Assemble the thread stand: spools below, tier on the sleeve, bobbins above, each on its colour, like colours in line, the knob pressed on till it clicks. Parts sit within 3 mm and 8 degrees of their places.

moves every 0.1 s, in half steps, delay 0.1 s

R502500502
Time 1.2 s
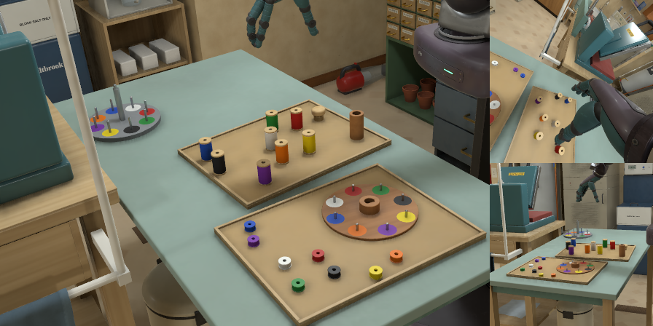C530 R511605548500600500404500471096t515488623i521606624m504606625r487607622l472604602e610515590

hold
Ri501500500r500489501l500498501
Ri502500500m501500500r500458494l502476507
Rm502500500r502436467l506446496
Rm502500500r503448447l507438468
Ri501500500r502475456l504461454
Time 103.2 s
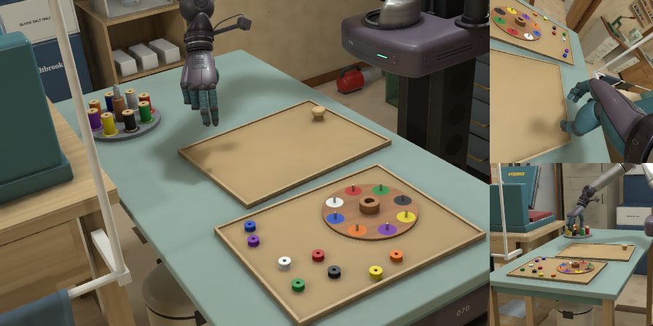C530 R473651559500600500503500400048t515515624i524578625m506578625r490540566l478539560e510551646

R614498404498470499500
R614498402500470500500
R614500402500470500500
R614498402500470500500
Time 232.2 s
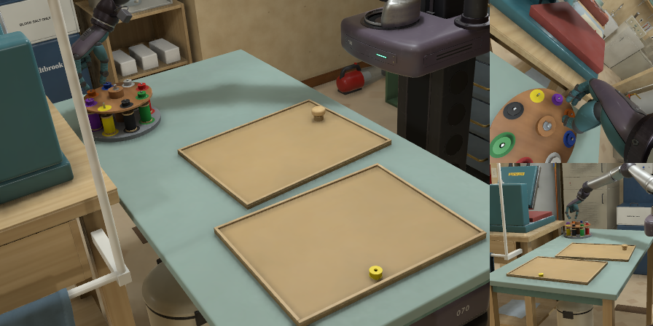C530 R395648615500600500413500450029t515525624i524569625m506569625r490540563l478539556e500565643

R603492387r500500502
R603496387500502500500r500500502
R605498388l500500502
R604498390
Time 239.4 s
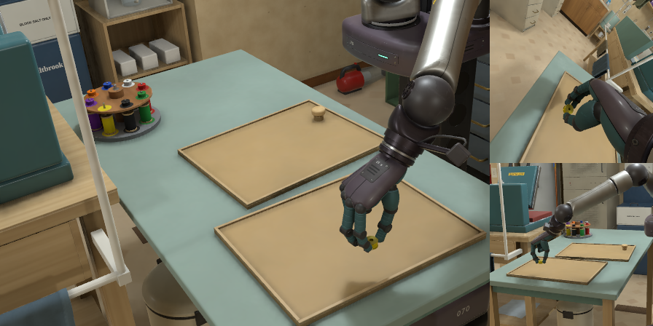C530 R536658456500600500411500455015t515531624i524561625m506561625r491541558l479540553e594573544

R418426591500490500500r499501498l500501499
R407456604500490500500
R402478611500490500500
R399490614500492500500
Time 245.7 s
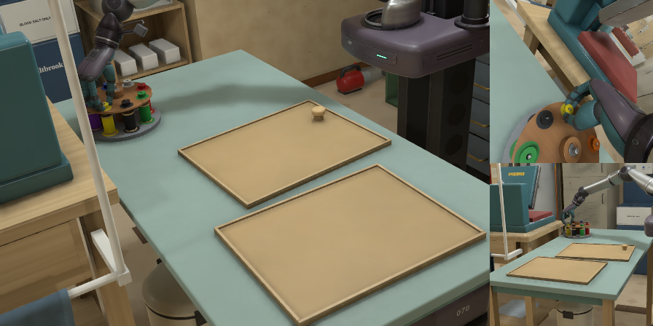C530 R399656602500600500438500422015t515531624i524561625m506561625r490542556l478542551e496576643

R503492499500498500500t500499500i500501500m500501500
R506474500500496500500t500498500i500503500m500503500
R518454498500492500500t500495500i500507500m500506500r500500501l500500501
R552444498500482500500t500490500i500512500m500511500r500500503
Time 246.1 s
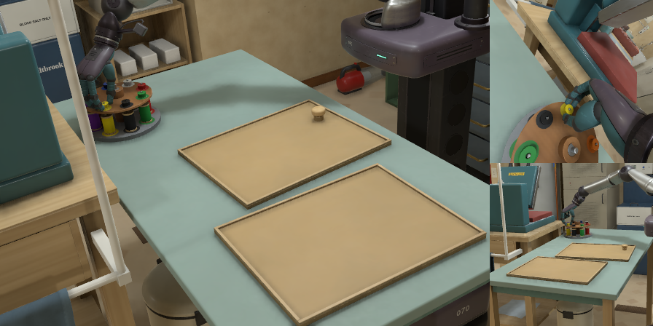C530 R399656602500600500439500421019t515529624i524563625m507563625r490542556l478542551e496576643

R592450499500472500500m500510500r500499504l501498505
R625466498500464500500r500498507l500499504
R641480496500460500500r500499505
R648490494500458500500r500500504l500500502
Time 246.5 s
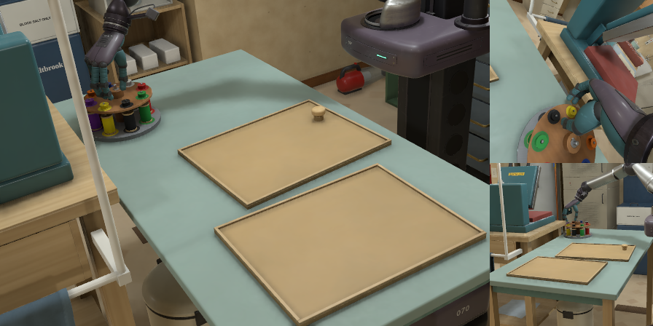C530 R413647602500600500451500413040t515519624i524574625m507574625r490540562l478540556e504563652

R650496495498458499500r500500502
R650498495498458499500r500500502l500500502
R649498497499456497500
R648498494501456498500r500500501l500500501
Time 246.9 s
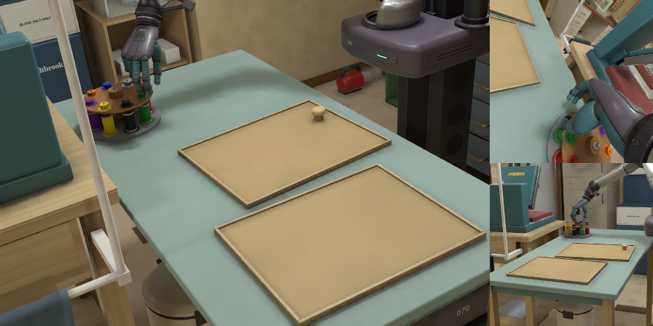C530 R433647601499600500470500405041t515518624i524575625m507575625r490540565l478540557e512556659

R647500496501456498500
R648500494500458500500
R647500496498458499500l501499501
R649500497499458497500
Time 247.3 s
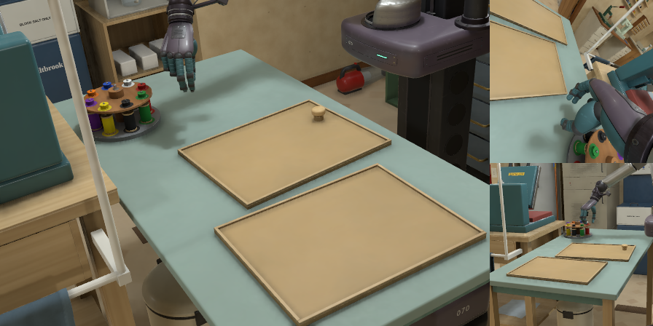C530 R460647600499600500496500400041t515518624i524575625m507575625r490540566l478540558e523548667

R647498496501458498500
R647498496501458498500
R647498496500458500500
R647500496500458500500
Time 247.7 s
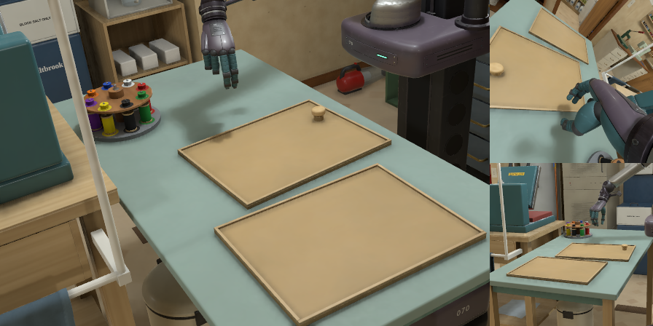C530 R480647600499600500516500401041t515518624i524575625m507575625r490540566l479539559e530544670

R647500496500458500500
R647506496501458498500
R645514495501458498500
R638534497499460497500
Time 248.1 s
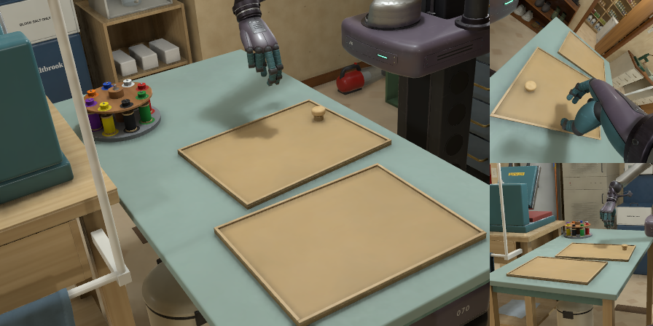C530 R503647599499600500539501408041t515518624i524575625m507575625r490540566l479539559e538540672

R625552498499464497500
R597570498499474497500
R569578498
R539572498
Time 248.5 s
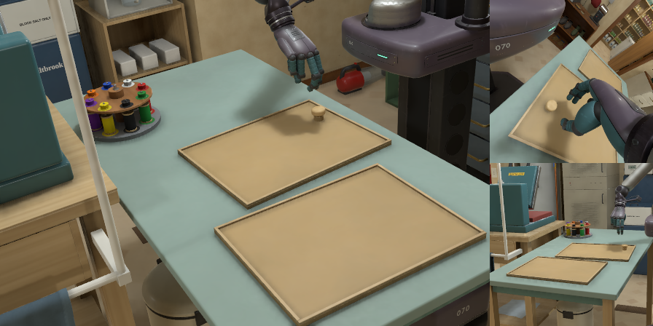C530 R525656599500600500558500418041t515518624i524575625m507575625r490540566l479539559e536543673

R522558500
R509536499
hold
hold
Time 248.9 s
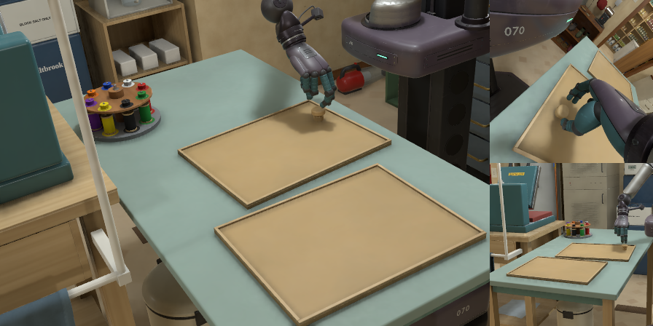C530 R529665598500600500559499419041t515518624i524575625m507575625r490540566l479539559e529547673

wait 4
R499500502
hold
hold
hold
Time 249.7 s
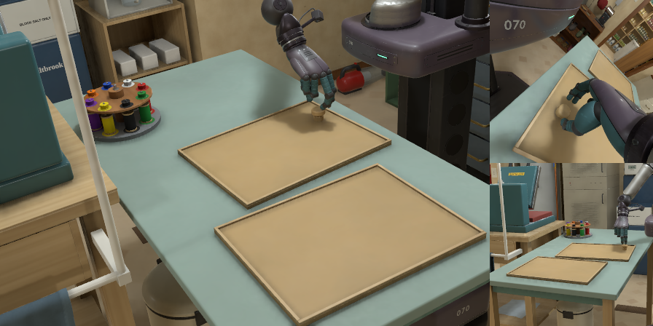C530 R529665599500600500559500419041t515518624i524575625m507575625r490540566l479539559e529547673

hold
R503512499
R503526499
R501534498
R500534500t500505500i500495500m500495500
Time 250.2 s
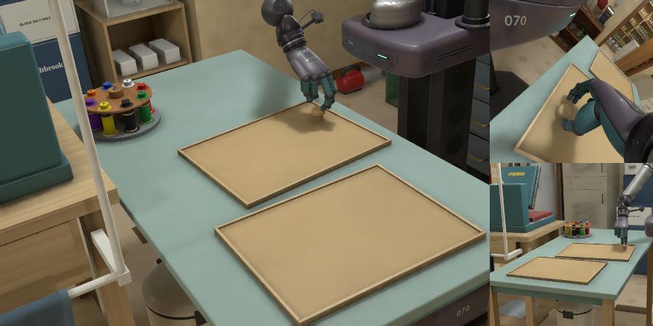C530 R529667599500600500559500419041t515518624i524575625m507575625r490540566l479539559e528549673

R500524500
R502516501i500495500m500495500
Rt500504500i500495500m500495500
hold
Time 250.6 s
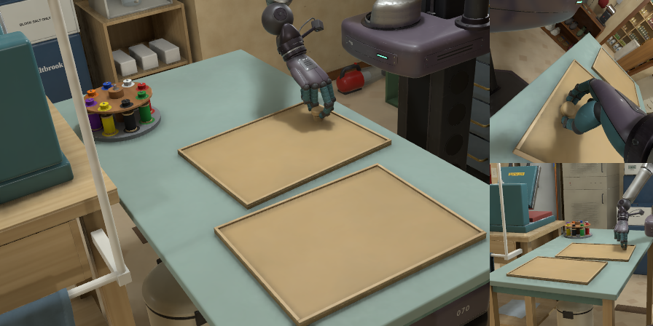C530 R529671598501600500559499419032t515523624i524570625m507570625r490540566l479539559e524552673

Rt500504500
Rt500504499i499498499m500499499
Rt501511497i499495498m500496498r500500497l500500498
Rt501515496i499493498m499493497l501500497
Rr500500497
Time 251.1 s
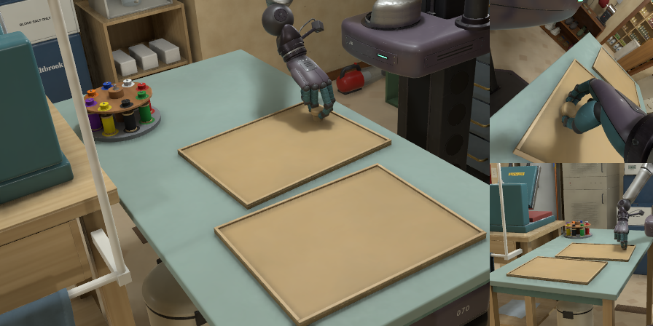C530 R529672599500600500559500419027t515525624i524567625m506567625r490540564l479539558e524552672

Rt501514497i499492498r500500497l501501498
R500486500500502500500m500493498r500500497l501500498
R500460500499506502500l500500498
R496426500499512502500r500500497l500500498
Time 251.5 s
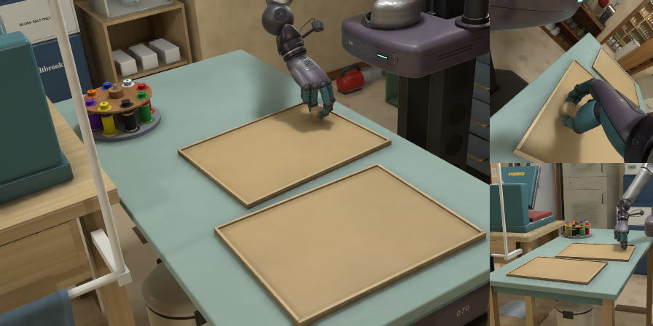C530 R529670598500600500558500419027t515525624i524567625m506567625r490540561l479540555e525551673

R490392503500520500500
R474374505500528500500r500501497l500501498
R452370509500532500500
R425384512500534500500
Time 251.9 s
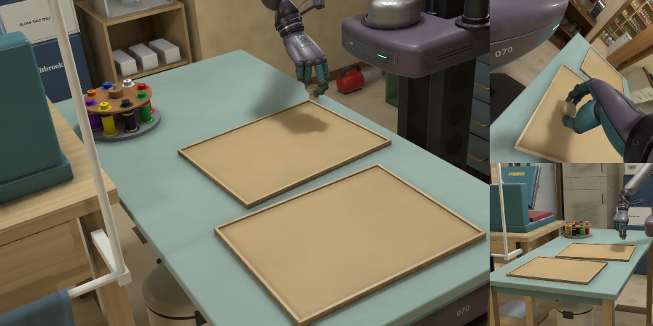C530 R526655599500600500549500413027t515525624i524567625m506567625r490540558l479540553e538542674

R399406517500534500500r500501499l500501498
R377434520501534498500
R363462523500534500500
R356482524500534500500r499501499
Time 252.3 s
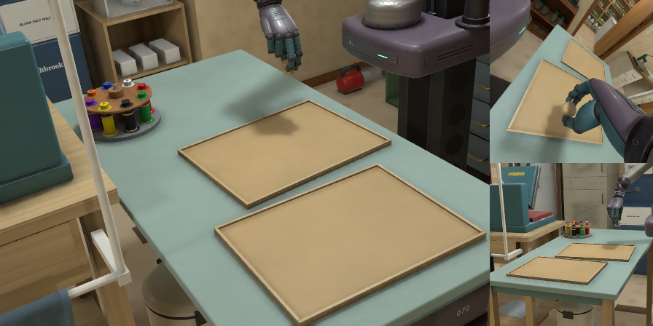C530 R510640602500600500532500405027t515525624i524567625m506567625r490541557l478541551e551534673

R353494526500534500500
R353498526500534500500
R353500526500534500500
R353500526499534502500
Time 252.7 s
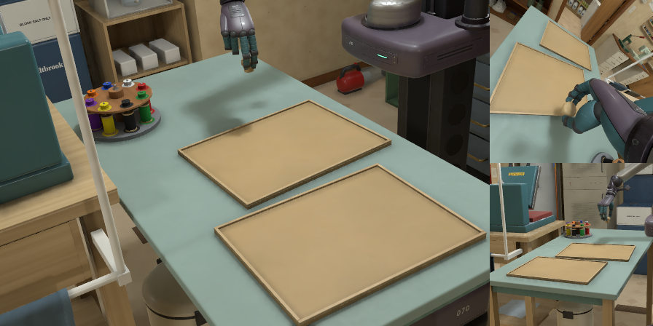C530 R486639606500600500513500401027t515525624i524567625m506567625r490542556l478542551e542538673

R353498526499534502500
R354498524501534503500
R354498524502534501500
R354500524502534501500
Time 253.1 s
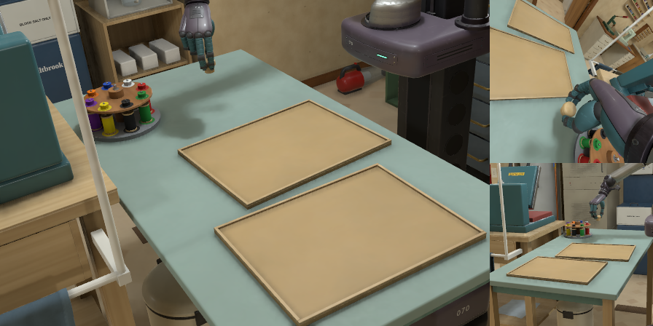C530 R459639610501600500492500400027t515525624i524567625m506567625r490542556l478542551e529546670

R354498524499534502500
R356498524499534502500
R356498524501534503500
R356500524501534503500
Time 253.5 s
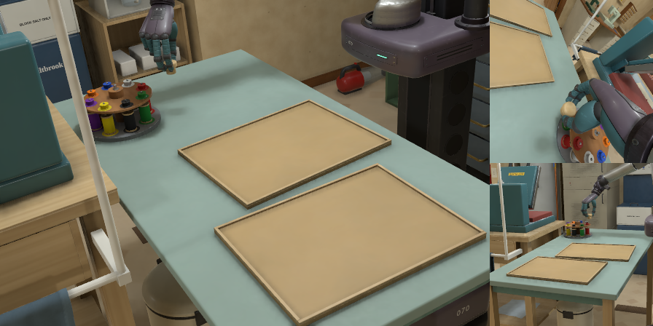C530 R439639613501600499476500403027t515525624i524567625m506567625r490542556l478542551e520552667

R357502523501534503500
R364506521501532503500
R377512520501526503500
R402520516501518503500
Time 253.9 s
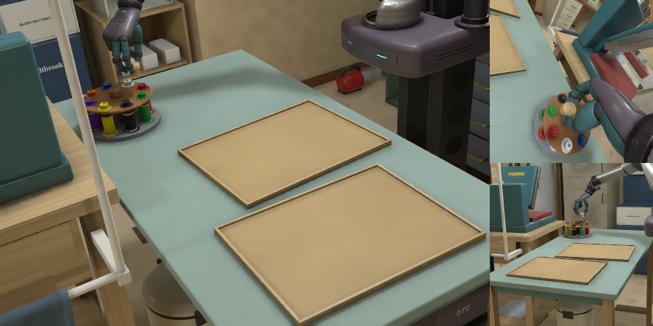C530 R415640617501600500458500409027t515525624i524567625m506567625r490542556l478542551e508562660

R434528511
R461526507499506502500
hold
hold
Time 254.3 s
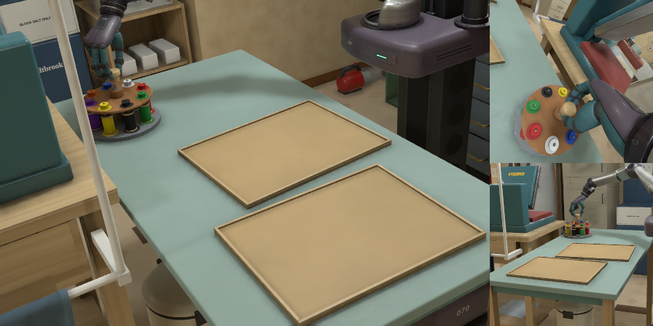C530 R404644619500600500453500412027t515525624i524567625m506567625r490542556l478542551e500574654

hold
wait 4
R504496500
hold
hold
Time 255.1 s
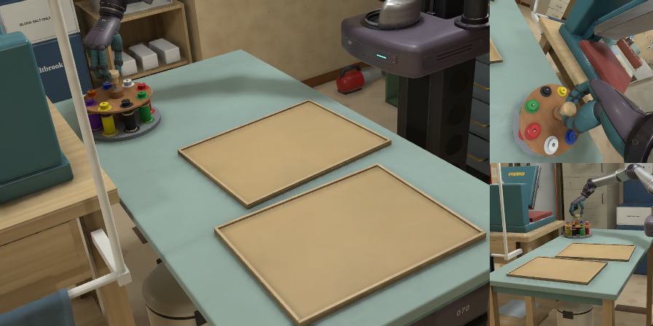C530 R404644619500600500452500412027t515525624i524567625m506567625r490542556l478542551e500574654

hold
R501500498t500517495i499491498m500492497r500501500
R501502498t501521493i498489497m500490496
R501504498t501522493
R503506499t502522493i498488497m500489496
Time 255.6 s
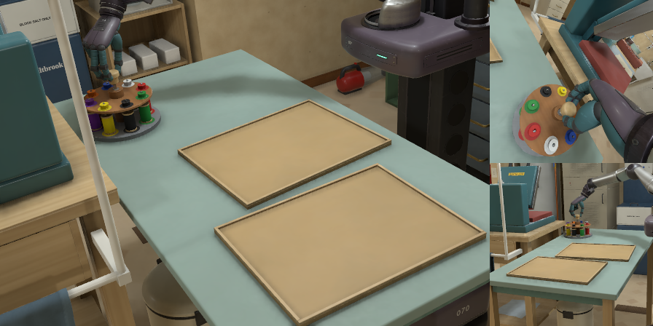C530 R404645619500600500452499412026t515526624i524567625m506567625r490543556l478542551e500574654

R503508499t502522494
R503510499t503526491i498486496m499487495
R503514499t505539483i497479493m499481492
R503518499t505540481i497479492m499480491
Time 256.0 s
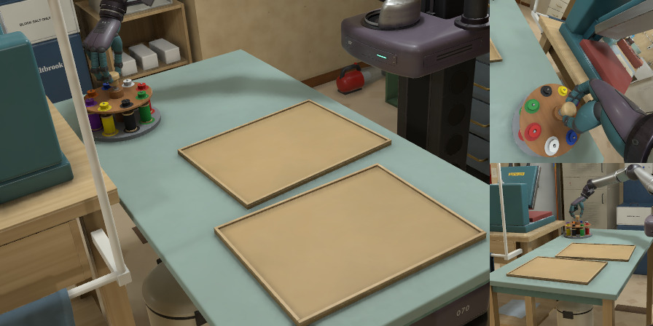C530 R403646619500600500452499412025t514526624i524566625m506566625r490543556l478542551e499575654

R503524499t505541481i497478492m499480491
R503520499
R503518499
R503522499
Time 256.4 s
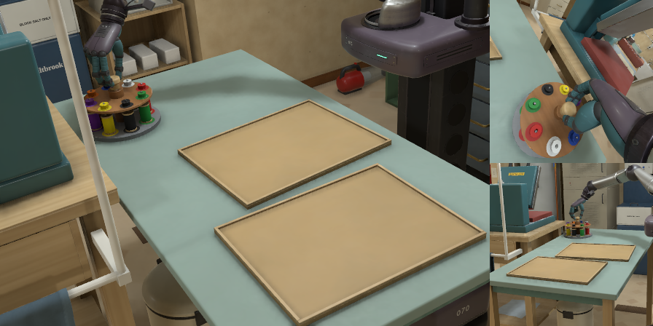C530 R404648619499600500452499412025t514526624i524566625m507566625r490543556l478542551e499576654

R503522499
hold
hold
R501512498
R501502498
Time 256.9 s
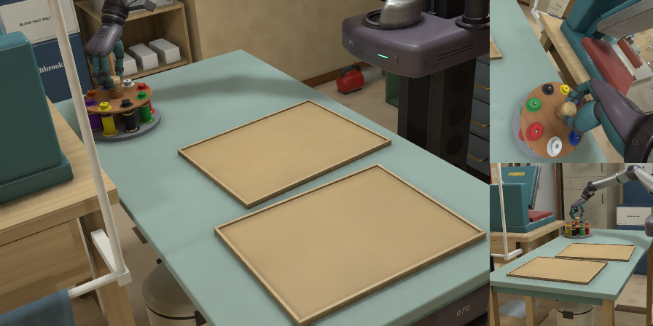C530 R404649619499600499452499412025t514526624i524566625m507566625r490543556l478542551e499576654

R501498498
R503496499
R503496499
hold
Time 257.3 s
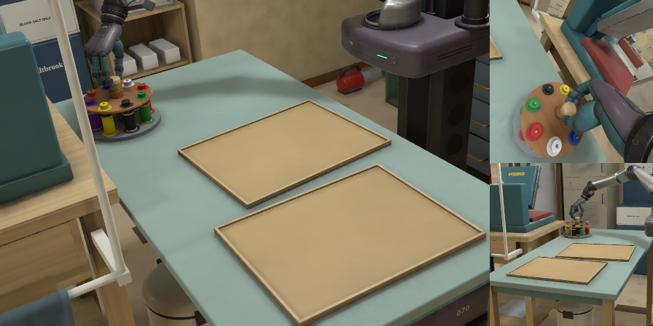C530 R404648619500600500452500412024t514526624i524565625m507566625r490543556l478542551e499576654

hold
R503494499
R501492498
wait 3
R503494499t502522493i498489497m499489496
Rt501500500i500499500m500499500
Rt500498500i500502500m500502500
Rt500496500i500504500m500504500
